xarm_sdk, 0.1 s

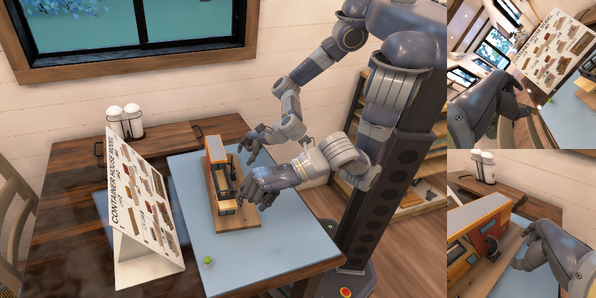R 418 20 97, 39 17 -90, 51 -86 5, 39, tips 15 10 124, 15 84 125, 7 44 74, -10 41 66, -21 39 59. L 389 392 245, 35 20 -91, -92 -10 -38, 27, tips 15 -18 124, 15 -75 125, 6 -44 74, -10 -40 66, -22 -39 59. Base. Camera 413 890 787, 8 -79 -61, -99 -10 1
right.set_servo_cartesian([417.6, 20.0, 97.2, 176.5, -25.0, 32.4])
right.set_gripper_position(344)
right.move_thumb(15.1, 9.9, 124.3)
right.move_index(14.6, 83.8, 125.3)
right.move_middle(6.6, 43.7, 74.3)
right.move_ring(-9.7, 40.5, 66.1)
right.move_little(-21.3, 39.0, 59.4)
left.set_servo_cartesian([389.5, 391.7, 245.5, -157.5, 8.7, -79.9])
left.set_gripper_position(235)
left.move_thumb(14.8, -18.0, 124.4)
left.move_index(14.9, -75.3, 125.3)
left.move_middle(6.5, -43.7, 74.2)
left.move_ring(-9.8, -40.2, 65.9)
left.move_little(-21.6, -38.9, 59.5)
base.move(0.0, 0.0, 0.0)

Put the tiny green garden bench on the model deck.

right.set_servo_cartesian([414.9, 0.7, 96.4, 173.3, -21.9, 46.7])
right.set_gripper_position(347)
right.move_thumb(14.5, 9.7, 124.3)
right.move_index(14.6, 84.0, 125.3)
right.move_middle(6.6, 43.8, 73.7)
right.move_ring(-9.7, 40.6, 66.3)
right.move_little(-21.1, 39.0, 59.4)
left.set_servo_cartesian([349.6, 411.9, 245.8, -160.6, 13.4, -85.5])
left.move_thumb(14.2, -17.7, 124.4)
left.move_index(15.5, -76.0, 125.2)
left.move_middle(6.5, -43.0, 73.8)
left.move_ring(-9.8, -40.2, 65.7)
left.move_little(-21.4, -38.9, 59.5)
base.move(0.0, 0.1, 0.0)
